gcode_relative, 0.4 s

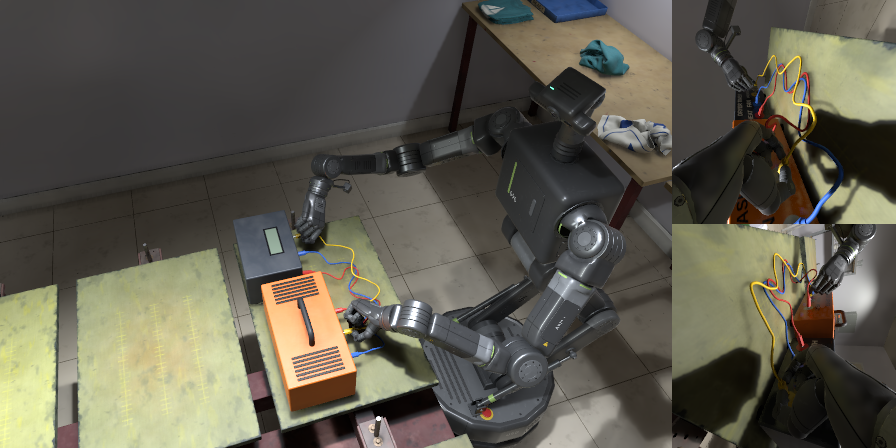R 645 -191 46, 65 4 -76, -5 100 0, 2, tips 18 34 107, 19 58 108, 6 45 63, -10 43 56, -22 42 51. L 588 155 46, 66 4 -75, -5 100 1, 2, tips 18 -34 106, 19 -58 108, 7 -45 62, -10 -43 56, -22 -42 51. Base. Camera 824 905 1286, -17 -66 -73, -97 25 1

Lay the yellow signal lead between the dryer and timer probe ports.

T1 G91 G1 X4.7 Y0.1 Z0.8 A0.1 B-0.5 C-0.5 S0.0
T1 M100 (thumb) -0.6 1.2 -1.2
T1 M100 (index) -0.3 -0.9 -0.9
T2 G91 G1 X5.1 Y0.1 Z0.2 A-0.3 B-0.3 C-0.5 S0.0
T2 M100 (index) -0.2 1.1 -1.2
